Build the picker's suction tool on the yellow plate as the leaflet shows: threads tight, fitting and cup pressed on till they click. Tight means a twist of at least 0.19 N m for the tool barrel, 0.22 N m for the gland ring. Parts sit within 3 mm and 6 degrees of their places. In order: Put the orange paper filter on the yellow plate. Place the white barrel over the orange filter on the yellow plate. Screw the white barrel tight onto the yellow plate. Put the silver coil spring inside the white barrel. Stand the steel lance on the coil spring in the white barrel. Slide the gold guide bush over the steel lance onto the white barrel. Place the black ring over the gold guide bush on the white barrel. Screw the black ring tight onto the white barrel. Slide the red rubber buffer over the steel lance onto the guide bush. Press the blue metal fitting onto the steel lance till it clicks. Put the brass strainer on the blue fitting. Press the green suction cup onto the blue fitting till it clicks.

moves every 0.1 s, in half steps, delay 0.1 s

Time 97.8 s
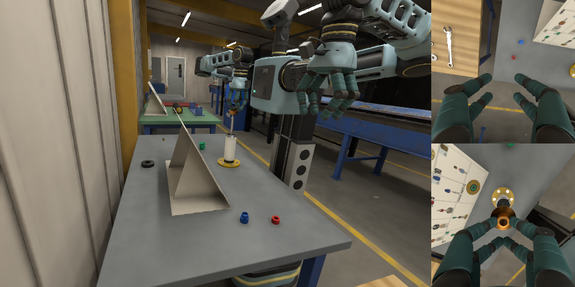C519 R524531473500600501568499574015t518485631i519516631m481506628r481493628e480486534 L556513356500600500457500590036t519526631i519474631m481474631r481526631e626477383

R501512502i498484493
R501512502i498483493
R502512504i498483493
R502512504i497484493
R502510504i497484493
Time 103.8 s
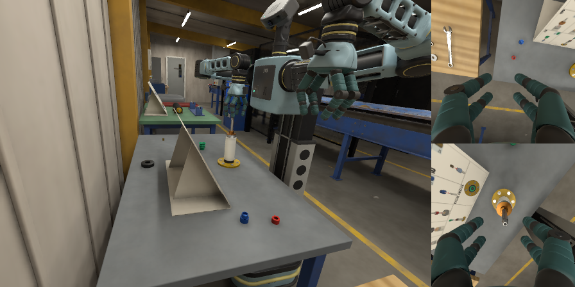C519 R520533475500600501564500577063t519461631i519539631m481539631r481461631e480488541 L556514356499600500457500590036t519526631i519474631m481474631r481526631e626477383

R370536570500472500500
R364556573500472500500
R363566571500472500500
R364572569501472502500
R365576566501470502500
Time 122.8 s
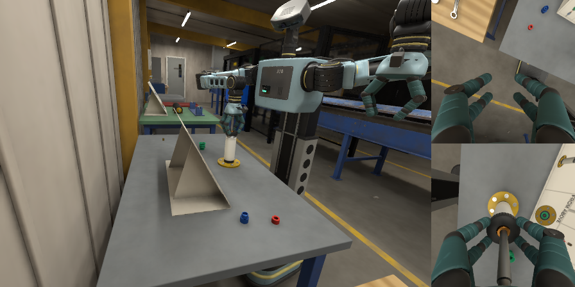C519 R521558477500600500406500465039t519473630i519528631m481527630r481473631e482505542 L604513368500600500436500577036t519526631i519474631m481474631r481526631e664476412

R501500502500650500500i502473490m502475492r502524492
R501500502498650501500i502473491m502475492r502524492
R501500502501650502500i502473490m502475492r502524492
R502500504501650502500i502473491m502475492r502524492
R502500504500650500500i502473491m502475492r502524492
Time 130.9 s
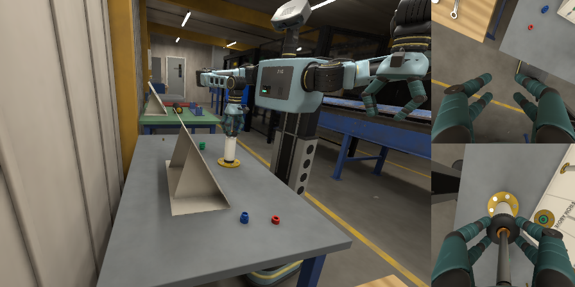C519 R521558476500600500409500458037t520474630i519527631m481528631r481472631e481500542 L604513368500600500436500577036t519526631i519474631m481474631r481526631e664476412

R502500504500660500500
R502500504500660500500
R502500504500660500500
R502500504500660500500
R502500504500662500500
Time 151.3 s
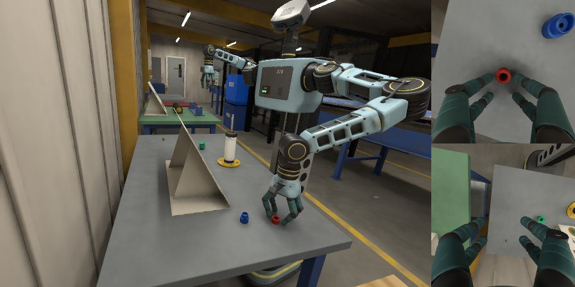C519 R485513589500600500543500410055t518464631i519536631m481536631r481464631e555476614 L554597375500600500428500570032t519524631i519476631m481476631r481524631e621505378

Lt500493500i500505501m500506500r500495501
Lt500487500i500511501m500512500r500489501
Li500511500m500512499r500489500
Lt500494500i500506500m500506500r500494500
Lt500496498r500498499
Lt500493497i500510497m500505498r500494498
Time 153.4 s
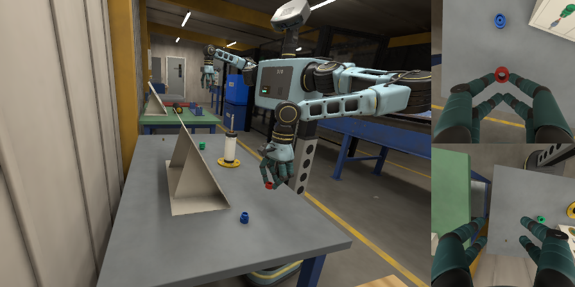C519 R485513589500600500543500410055t518464631i519536631m481536631r481464631e555476614 L549572393499600499451500587017t519515631i519482631m481493628r481507628e622501378

L466412633500548500500m500506498r500494498
L466416633499548498500e409520489
L466416633499548498500i500518493e388516493
L466416633499550498500
L465418636499550498500
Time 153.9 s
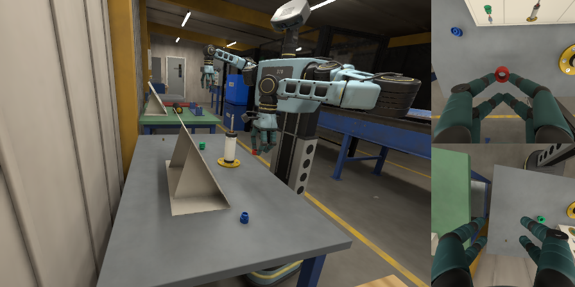C519 R485513589500600500543500410055t518464631i519536631m481536631r481464631e555476614 L541555419499600498481502598016t519515631i519482632m481494628r481506628e604504376

L466418637500550500500
L466418637502548499500e342472535
L466418637502548499500e343438548
Re500498500 L466418637499548498500e350408558
L466422637499548498500e361410575
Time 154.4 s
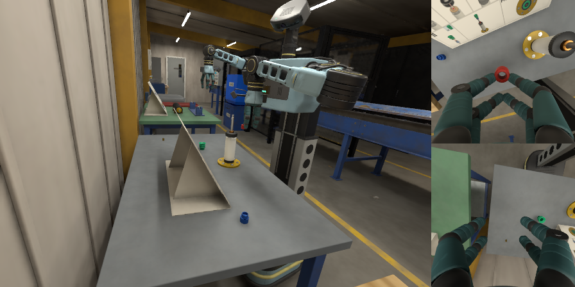C519 R485513589500600500543500410055t518464631i519536631m481536631r481464631e555476614 L534539446499600498515502599016t519514631i519482632m481494628r481506628e574498383

L466426637500548500500e372410592
L467440635500546500500e389420599
L471458626500544500500e407440598
L479492594500536500500e435472574
L489522557502528499500e464496544
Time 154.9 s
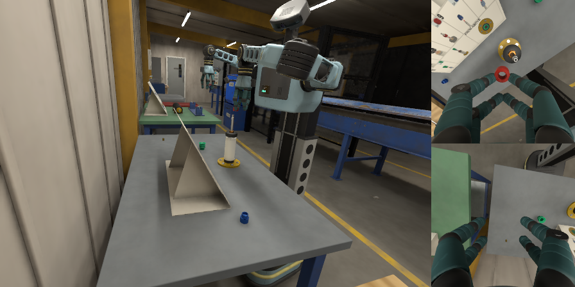C519 R485513590500600500543500410055t518464631i519536631m481536631r481464631e555476614 L527528471499600497544503590016t519514631i519482631m481494628r481506628e552484401

L498528526503518501500e483512520
Le494512505
Lt500491496i500515494m500503498r500497498
Lt500494498i500511496m500499500r500501500
Li500509497m500497501r500502501
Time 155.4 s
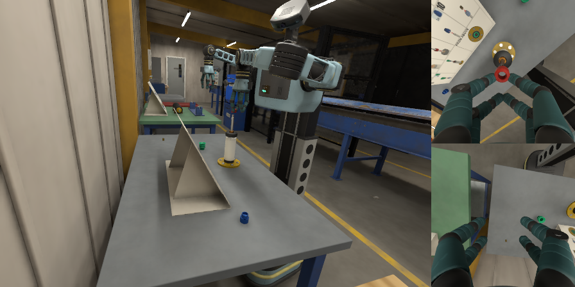C519 R485513589500600500543500410055t518464631i519536631m481536631r481464631e555476614 L527532474499600498551502586016t519515631i519482631m481493628r481507628e550485403

Lt500495499r500502501
hold
Lt500494498
L503498496
hold
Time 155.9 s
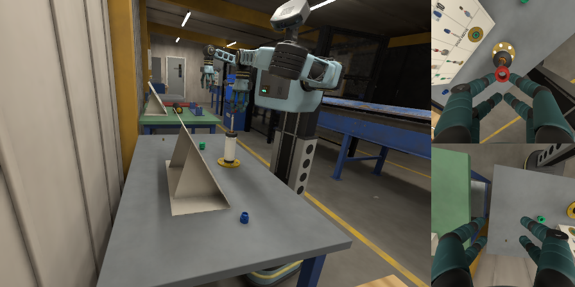C519 R485513589500600500543500410055t518464631i519536631m481536631r481464631e555476614 L527532474499600498551502586017t519515632i519482631m481491629r481508629e550485403

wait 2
L504500498
L503504496
L504508495503500501500
R504498498 L503512496
L504512498
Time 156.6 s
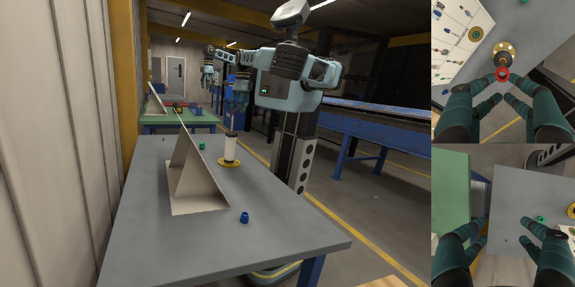C519 R485513589500600500543500410055t518464631i519536631m481536631r481464631e555476614 L527533474499600499551502586017t519515632i519482632m481491629r481509629e551486402

L502512499
L502512499
L502514499
L504514498
L504514498
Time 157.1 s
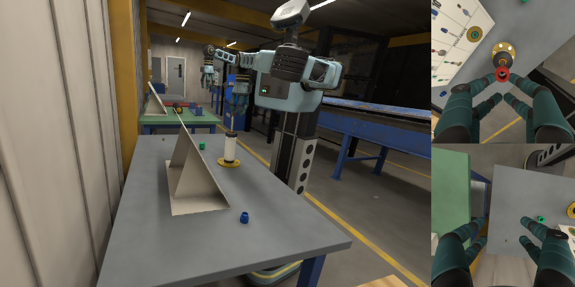C519 R485513589500600500543500410055t518464631i519536631m481536631r481464631e555476614 L527535474499600499551501586017t519515632i519482631m481491629r481509629e551487402

L504512498
L504512498
L503512501
hold
hold
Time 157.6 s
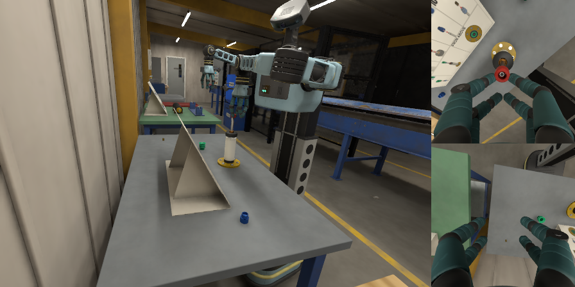C519 R485513589500600500543500410055t518464631i519536631m481536631r481464631e555476614 L527538474499600499551502586017t519515631i519482631m481491629r481509629e551489402

L504502498
hold
L504500498
hold
L502502499
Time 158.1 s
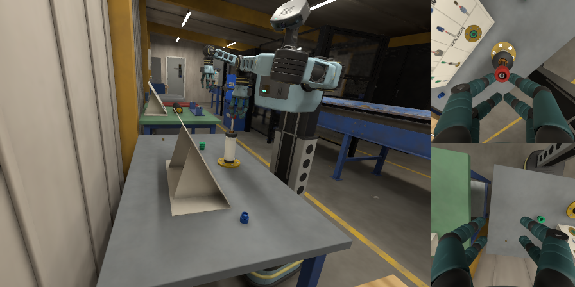C519 R485513589500600500543500410055t518464631i519536631m481536631r481464631e555476614 L527538474499600499551501586017t519515631i519482631m481491629r481509629e551489402

L502514499
L502532499
L504554500
L504568498500500500500
L504570500
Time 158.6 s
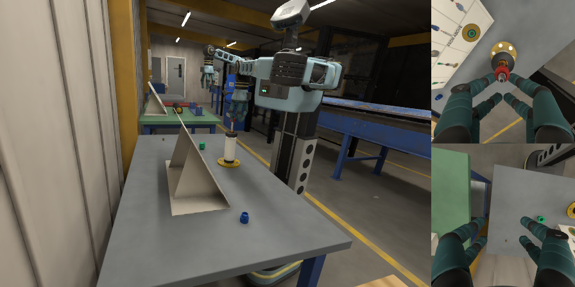C519 R485513589500600500543500410055t518464631i519536631m481536631r481464631e555476614 L527545474499600499551501586017t519515631i519482631m481491629r481509629e551492402

L504560498t500493498i500511496m500501499r500499499
L504540500i500513496m500503499r500497499
Lt500491497i500514495m500504498r500496498
Lt500493497i500513495m500502499r500498499
Lt500495498i500509497m500498501r500502501
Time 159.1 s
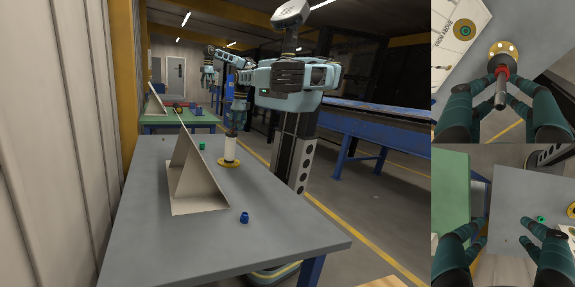C519 R485513589500600500543500410055t518464631i519536631m481536631r481464631e555476614 L527553474499600499551501586016t519514631i519482631m481493628r481507628e551496402

Lm500498501
hold
Lt500496499i500507498
Lt500499500i500502500m500501500r500499500
Lt500501500i500499500m500499500r500500499
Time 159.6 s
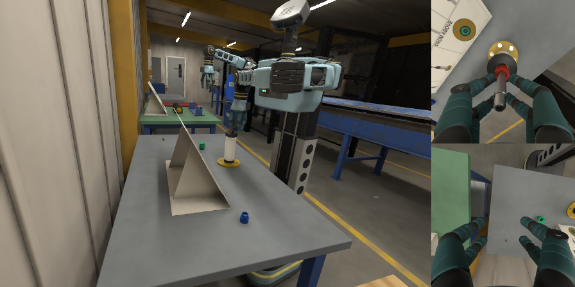C519 R485513589500600500543500410055t518464631i519536631m481536631r481464631e555476614 L527553474499600499551501586017t519515631i519481632m481491629r481509629e551496402

L502498499t500503500i500497500m500497500r500503500
Lt500505500i500495500m500495500r500505500
Lt500508499i500493499m500489501r500511501
Lt500506500i500497500m500489502r500511502
Lm500491502r500509502
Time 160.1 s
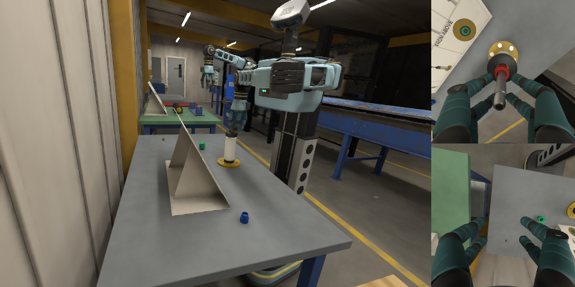C519 R485513589500600500543500410055t518464631i519536631m481536631r481464631e555476614 L527553474499600499551501586031t519522631i519475631m481483630r481517630e551496402

Lt500501500i500502500m500494501r500506501
hold
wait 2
L504496498
L504480498
L504456498
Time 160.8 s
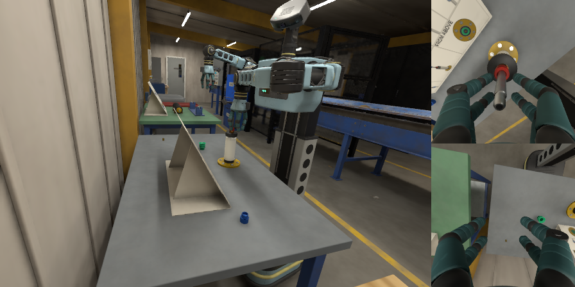C519 R485513589500600500543500410055t518464631i519536631m481536631r481464631e555476614 L527553474499600499551501586030t519523631i519477631m481477631r481522631e551495402

L502418499
L502388495500498500500
L506384468500488500500
L509400435500478500500
L512450397500468500500
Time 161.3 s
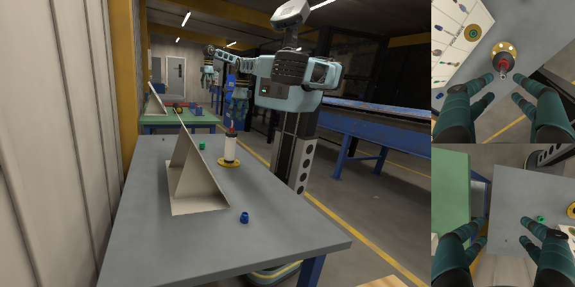C519 R485513589500600500543500410055t518464631i519536631m481536631r481464631e555476614 L527536472499600499548501588030t519523631i519477631m481477631r481523631e554487399

L512498367499464498500
L511538352501460497500
L511560348499460498500
L511574348499458498500
L512580350500460500500
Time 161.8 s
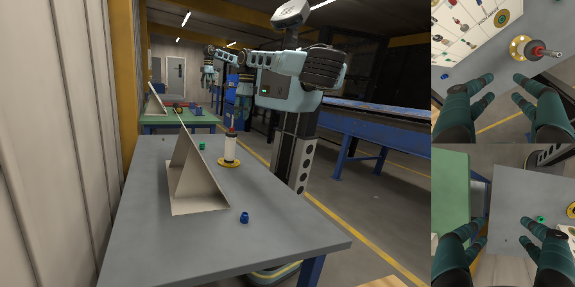C519 R485513589500600500543500410055t518464631i519536631m481536631r481464631e555476614 L528538446499600500525500597030t519523631i519477631m481477631r481523631e575492382

L511582348498460501500
L511584348498460501500
L511584348497458499500
L512586350497458499500
L512588350497458499500
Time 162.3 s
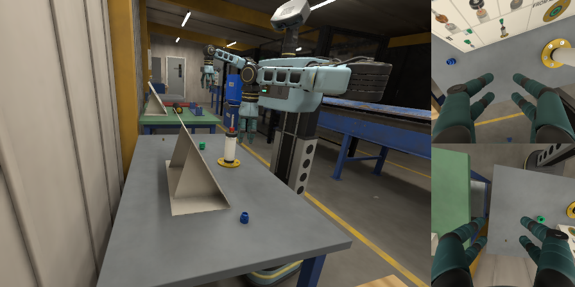C519 R485513589500600500543500410055t518464631i519536631m481536631r481464631e555476614 L529554417500600501497499600030t519523631i519477631m481477631r481523631e596497376

L512588350498460501500
L510590350498460501500
L512592354498460501500e525514500
L511596361497460499500e512512501
L509594375497462499500
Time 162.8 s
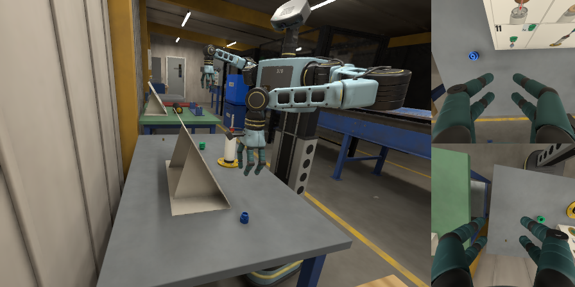C519 R485513589500600500543500410055t518464631i519536631m481536631r481464631e555476614 L530571388500600501470499595030t519523631i519477631m481477631r481523631e604501376

L508586403496468502500
L507572435496476502500
L507550465
hold
hold
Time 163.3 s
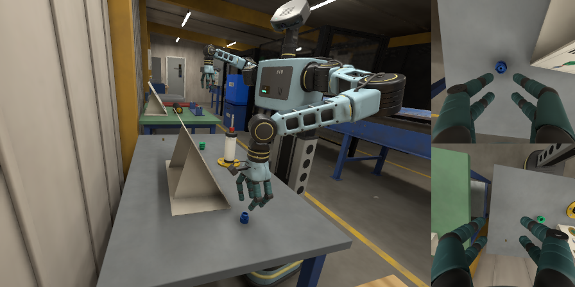C519 R485513589500600500543500410055t518464631i519536631m481536631r481464631e555476614 L530586373500600501454500589030t519523631i519477631m481477631r481523631e602504376

hold
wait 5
L501498502
hold
hold
L501514502
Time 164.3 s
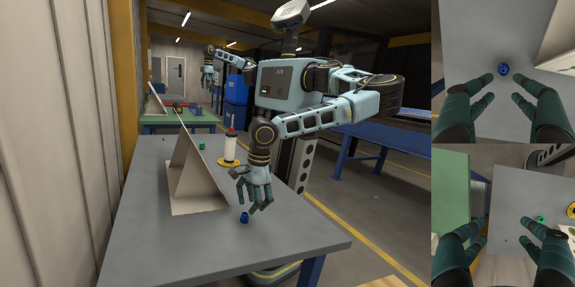C519 R485513589500600500543500410055t518464631i519536631m481536631r481464631e555476614 L530586372500600500453500588030t519523631i519477631m481477631r481523631e602504376

L501526502
L501538502
L501538502
L503530501
hold
